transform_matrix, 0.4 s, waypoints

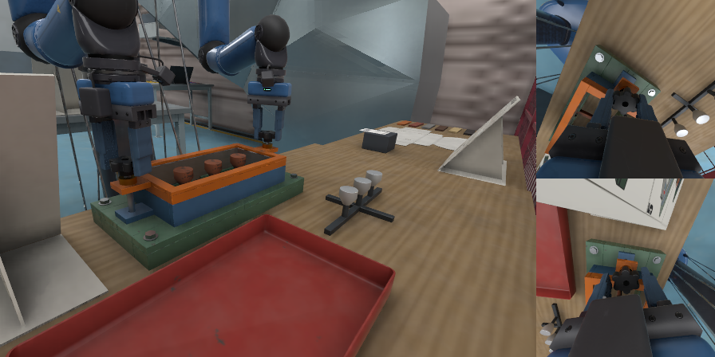R 340 -247 134, 0 -1 -100, -96 -27 0, 54. L 370 101 135, 1 0 -100, 94 34 1, 42. Base. Camera 754 -464 279, -52 78 -36, 82 57 5
right matrix: 0.265 -0.964 0.000 0.340 -0.964 -0.265 -0.005 -0.247 0.005 0.002 -1.000 0.134; gripper: 0.054
left matrix: -0.337 0.941 0.011 0.370 0.941 0.337 0.001 0.101 -0.003 0.011 -1.000 0.135; gripper: 0.042
base: 0.000 0.000 0.000

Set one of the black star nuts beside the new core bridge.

right matrix: -0.524 -0.852 -0.004 0.339 -0.852 0.524 -0.003 -0.246 0.004 0.002 -1.000 0.133
left gripper: 0.033
